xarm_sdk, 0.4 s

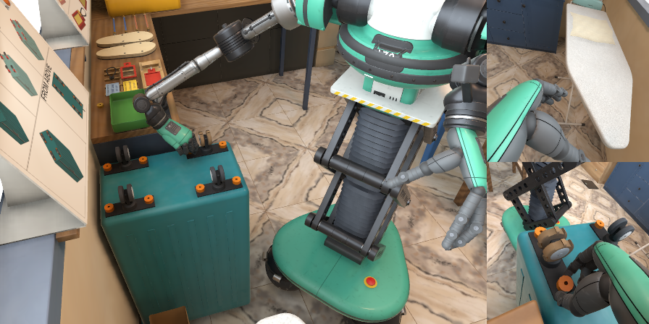R 289 -502 732, -25 -4 -97, -11 99 -1, 12, tips 15 28 124, 15 66 126, 6 44 68, -10 40 60, -22 40 54. L 484 211 1109, 59 -40 -70, -36 -91 21, 96, tips 15 12 123, 21 -106 124, 4 -106 125, -13 -107 122, -28 -104 102. Base. Camera 944 232 1568, -58 -45 -68, -60 80 -2
right.set_servo_cartesian([288.7, -502.3, 732.0, -179.5, -14.6, -173.9])
right.set_gripper_position(108)
right.move_thumb(15.1, 28.0, 124.5)
right.move_index(15.0, 66.3, 125.6)
right.move_middle(6.3, 44.2, 67.6)
right.move_ring(-9.7, 39.6, 59.7)
right.move_little(-21.7, 39.9, 54.0)
left.set_servo_cartesian([483.9, 211.3, 1109.0, 163.5, -42.8, -10.5])
left.set_gripper_position(850)
left.move_thumb(15.1, 12.0, 123.1)
left.move_index(21.1, -105.6, 124.2)
left.move_middle(4.0, -106.2, 125.3)
left.move_ring(-12.6, -106.9, 121.5)
left.move_little(-28.1, -104.4, 102.2)
base.move(0.0, 0.0, 0.0)

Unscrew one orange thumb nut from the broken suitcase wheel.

right.set_servo_cartesian([290.1, -501.9, 730.9, -179.6, -14.1, -231.3])
right.set_gripper_position(156)
right.move_thumb(15.7, 24.5, 124.5)
right.move_index(15.1, 68.7, 125.6)
right.move_middle(6.2, 44.2, 67.7)
right.move_ring(-9.8, 39.6, 59.7)
right.move_little(-21.3, 39.9, 54.1)
left.set_servo_cartesian([483.2, 211.1, 1109.3, 163.6, -42.8, -10.5])
